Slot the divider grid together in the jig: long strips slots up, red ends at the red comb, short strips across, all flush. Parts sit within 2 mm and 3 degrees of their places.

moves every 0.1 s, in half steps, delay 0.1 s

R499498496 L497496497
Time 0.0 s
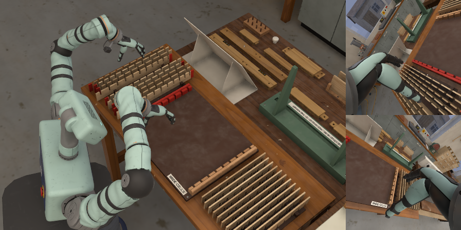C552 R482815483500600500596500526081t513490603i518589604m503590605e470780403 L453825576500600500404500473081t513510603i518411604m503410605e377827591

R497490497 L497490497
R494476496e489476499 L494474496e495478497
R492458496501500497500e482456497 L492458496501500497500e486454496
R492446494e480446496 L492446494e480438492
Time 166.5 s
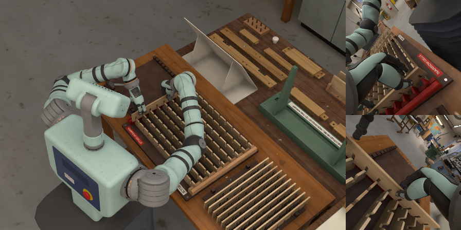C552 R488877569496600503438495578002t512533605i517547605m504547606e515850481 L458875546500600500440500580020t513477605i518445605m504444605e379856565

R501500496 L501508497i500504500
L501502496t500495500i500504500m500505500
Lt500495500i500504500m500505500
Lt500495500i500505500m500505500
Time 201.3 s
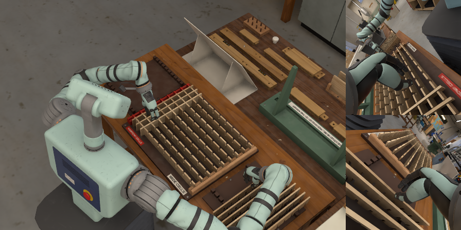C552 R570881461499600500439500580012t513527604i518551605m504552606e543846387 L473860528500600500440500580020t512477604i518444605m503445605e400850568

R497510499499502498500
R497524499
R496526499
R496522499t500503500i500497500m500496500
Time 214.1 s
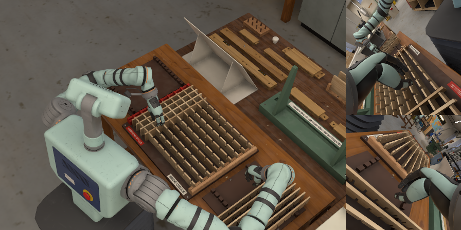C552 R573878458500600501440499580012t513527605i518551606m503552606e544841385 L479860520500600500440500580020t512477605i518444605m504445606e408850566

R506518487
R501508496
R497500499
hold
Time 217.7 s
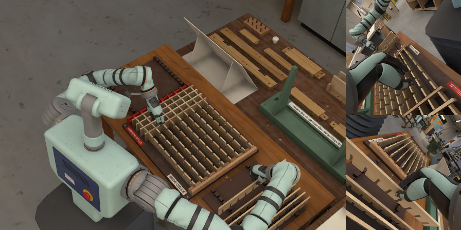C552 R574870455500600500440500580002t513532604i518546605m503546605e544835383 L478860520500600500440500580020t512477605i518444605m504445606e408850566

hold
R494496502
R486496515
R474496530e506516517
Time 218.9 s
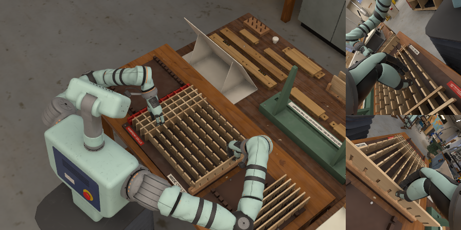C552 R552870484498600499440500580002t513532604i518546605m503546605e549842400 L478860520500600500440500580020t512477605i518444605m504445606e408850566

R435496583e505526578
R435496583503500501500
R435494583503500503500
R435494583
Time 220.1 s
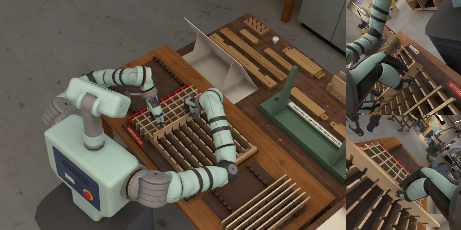C552 R512869538494600499440498580002t513532604i518546605m503546605e542848454 L478861521500600500440500580020t512477605i518444605m504445606e407851566

R486512515 L499516496
R496510501 L499510498
R499506498
hold
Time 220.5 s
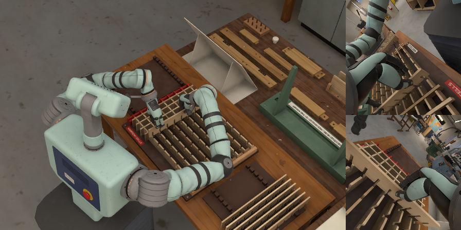C552 R508872543494600499440498580002t513532604i518546605m503546605e539849458 L478865521500600500440500580020t512477605i518444605m504445606e406854565

L499498498
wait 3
R499496496 L499496496
R501496496 L501496496
Ri499492497m501496498
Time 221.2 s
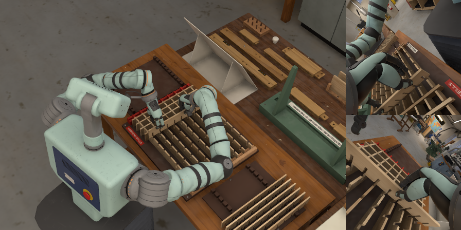C552 R508872543494600499440497580002t513532604i518546605m503546605e539849458 L478865521500600500440500580020t512477605i518444605m504445606e406854565

hold
hold
R499496496502500499500 L499518498
R499496496504500499500 L499536498
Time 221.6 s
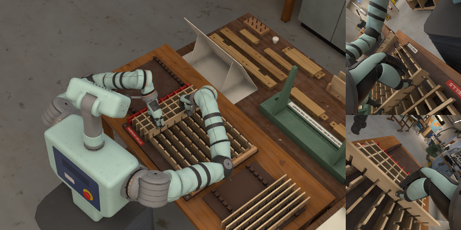C552 R508872543494600499440497580002t513532604i518546605m504546605e539849458 L478865520500600500440500580020t512477605i518444605m504445606e407854565

R499500496504500499500 L499530496
R499504498 L497518497500498500500e496524489
R499514498502500499500 L497512499e497518491
R499524498 L499512498
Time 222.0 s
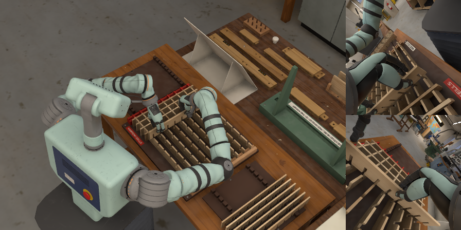C552 R508873543495600501440496580002t513532604i518546605m504546605e539851457 L478872520500600500440500580020t512477605i518444605m504445606e405859563

R499522498 L499518498
R499516496 L499528498t500496500i499502500m499504500
R499508496 L499522498t500494500i499505500m499506500
L497510499t500494500m500506499
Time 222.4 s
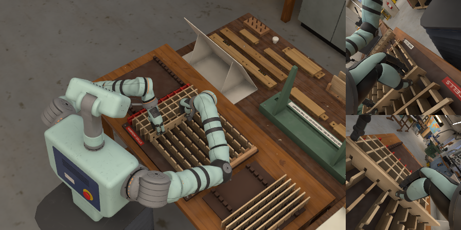C552 R508878543495600502440496580002t513532604i518546605m504546605e538854456 L478877520500600500439500580019t512476605i518445605m504445606e404863561

Lt500494500i500505500m500506499
Lt500495500i500505500m500506500
Lt500495500i500505500m500505500
Lt500499500i500505500m500500499
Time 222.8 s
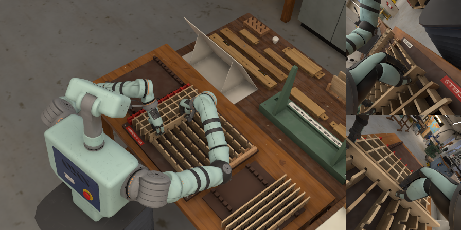C552 R508879543495600502440496580002t513532604i518546605m504546605e538854455 L478879520500600500439500580006t513470605i517450605m503452605e403864560

Li500505500m500499499
Lt500495498i500502499m500503499
Lt501490497i500503498m500505499
Lt501486495i500505497m500505498
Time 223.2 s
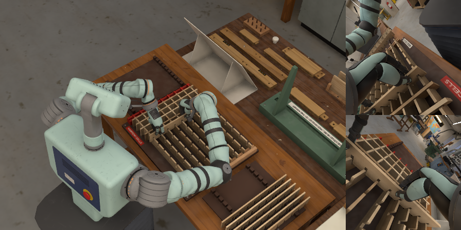C552 R508879543495600502440496580002t513532604i518546605m504546605e538854455 L478879520500600500439500580004t512470605i518454606m503453605e403864560

Lt501486495i500507497m501505498
hold
Lt501487496
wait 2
R498498501497498499500 L499498498497500499500
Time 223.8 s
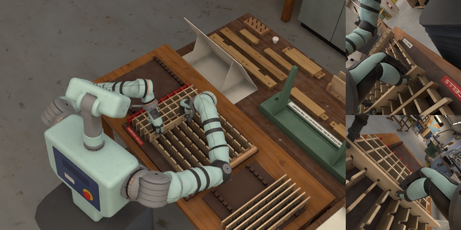C552 R508879543495600502440496580002t513532604i518546605m504546605e538854455 L478878520500600500439500580001t513468605i518454605m504454606e403864560

hold
R498500501497500499500 L499500498497500499500
R499502498497500499500 L499502498
R499506498 L499506498
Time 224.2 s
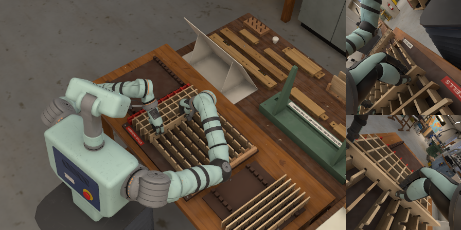C552 R508879543496600500439498579002t513532604i518546605m504546605e538853457 L478879520501600498439502580001t513468605i518454605m504454606e403864560

R499510498 L499510498
R499516498 L499516498
R499520498 L497520499
R497522499 L497524499
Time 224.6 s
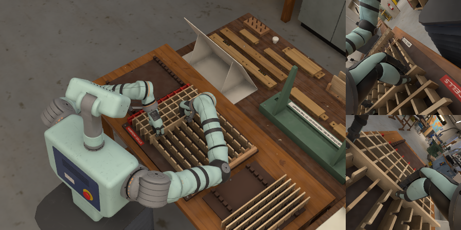C552 R508883543496600499439498579002t513532604i518546605m504546605e537855456 L479882520501600498439502580001t513468605i518454605m504454606e402866559

R497520499 L499524498
R499512498 L499512498t502487495m500506497
Rt502511496m500497499
hold
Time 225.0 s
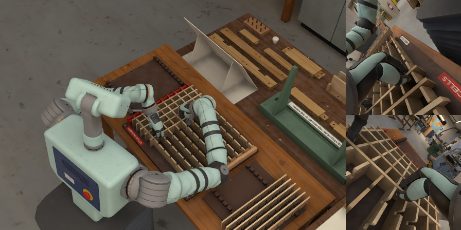C552 R508887543496600500439498579002t513532604i518546605m504546605e536857456 L479886520501600498440502580001t513468605i518454605m504454606e400869557

hold
R499500498t501505498i499496498m500498499 L499500498t501494498i499503499m500503499e499510492
Rt499500500i500499500m500500499 Lt500500501i500500501m500500501e499510492
Rt500499500i500501500m500501500 L497502499500498500500t500501500i500499500m500499500
Rt500499500i500502500m500502500 L499500498t500501500i500498500m500498500
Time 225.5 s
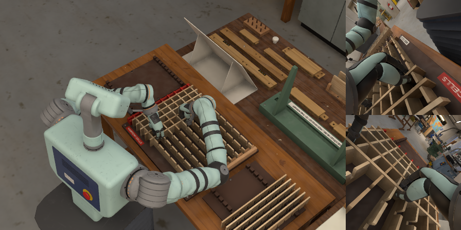C552 R508887543496600500439498579004t513531604i518547606m503547605e536857456 L478887520501600498439502579004t513469605i518453606m504453606e400870556

R499490498t500498500i500502500m500502500 L499488498t500502499i500498499m500498499
R499478496t500497500i500503500m500503500 L499476498t500502500i500497500m500497500
R500464494t500497500m500503500 L499462496t500504500m500496500
R504458488t500499500i500503500 L502448493t500502500m500498500
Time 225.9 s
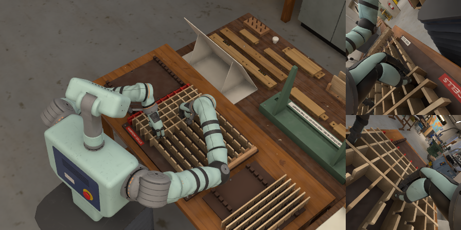C552 R508884543496600500439498579009t513528604i518549606m503550605e536856456 L479884520501600498439502579008t513471605i518451605m504450606e401869557

R518462473 L510432484t500505500i500494500m500495500
R534470455m500501500 L515424476501502502500
R548482436e530500444 L520426470503502501500e554450516
R558492422499500498500t500499500e529504429 L521432468503500501500e553456508
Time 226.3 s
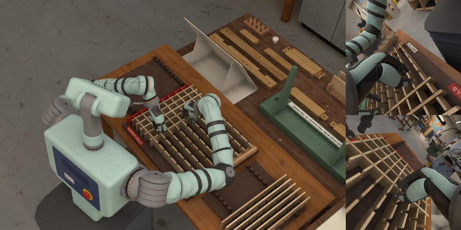C552 R514877536496600500439498579011t513528604i518552606m503551605e541853451 L481869517500600499439501580018t513476605i518445605m504445606e407859562

R560496415 L515450476
R560496415 L508470485i499500500
R561496417 L500486494
R561496417 L497494499
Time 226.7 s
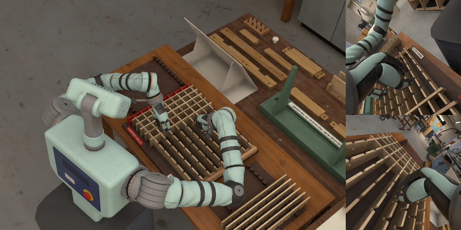C552 R527877518497600500439498579013t513527604i518552606m503552605e547853433 L484860512500600500439500579020t513477605i518444605m504445606e416851563

R559498417497500499500
R561498417
R561498417e499490427 Lt500500499
R560498415
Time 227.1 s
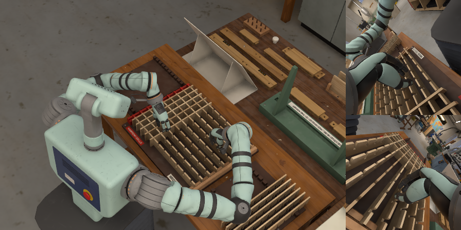C552 R539877502498600500439499579013t513527604i518552606m503552605e550849415 L484860512500600499439501579020t513477605i517444605m504445606e416851563

R560498415499500498500
R561496417
R561496417
R561496417
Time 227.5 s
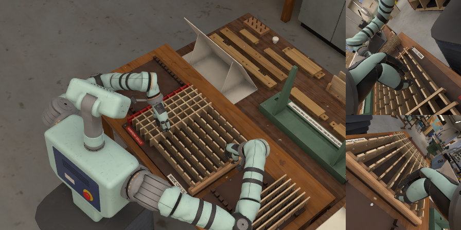C552 R555876482499600501439499579013t513527604i518552606m503552605e548845399 L484860512500600499439501579020t513477604i517444605m504445606e416851563

R561498417497500499500
R561498417
R559498417499500498500
R556500420e489490474
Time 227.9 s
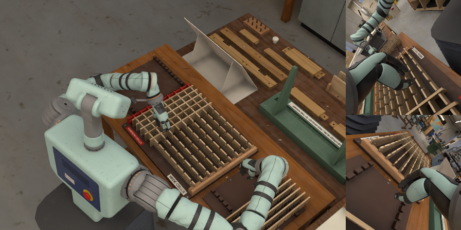C552 R568876464499600500439499580013t513527605i518552606m503552605e546840388 L484860512500600499439501579020t513477604i517444605m504445606e416851563

R546508434
R532518451497502499500
R518522471
R507518489
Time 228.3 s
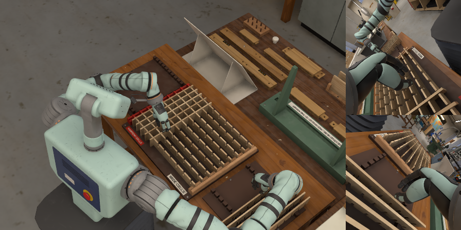C552 R577879452499600500440499580013t513527604i518552606m503552605e543839383 L484860512500600499439501579020t513477604i517444605m504445606e416851563

R501510496
hold
hold
hold
hold
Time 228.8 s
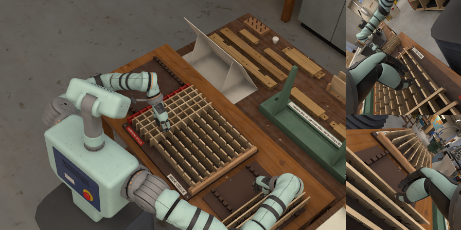C552 R578882450500600500440500580013t513527604i518552606m503552605e543840383 L484860512500600499439500579020t513477604i517444605m504445606e416851563

R496496501
L496498501
R496496501
L496498501
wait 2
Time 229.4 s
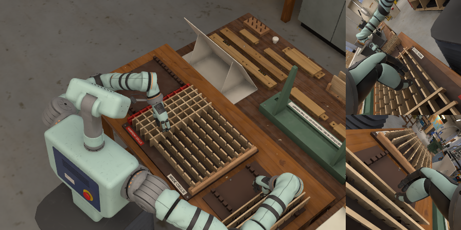C552 R578882450500600500440500580013t513527604i518552606m503552605e543840383 L484860513500600499439500579020t513477604i517444605m504445606e416851563

R496510499
R494522500
R496524499502500499500
R497522499t500503500i500496500m500497500
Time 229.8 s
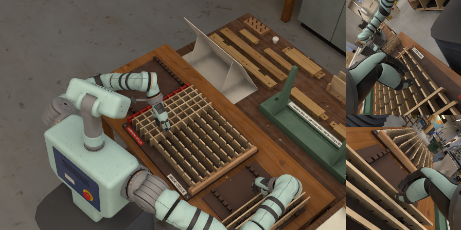C552 R578885451500600500440500580013t513527604i518552606m503552605e543842383 L484860513500600499439500579020t513477604i517444605m504445606e416851563

R497514499t500505500i500494500m500495500
R496506499t500505500i500494500m500495500
Rt500505500i500493500m500495500
Rt499500500i500497500m500495500
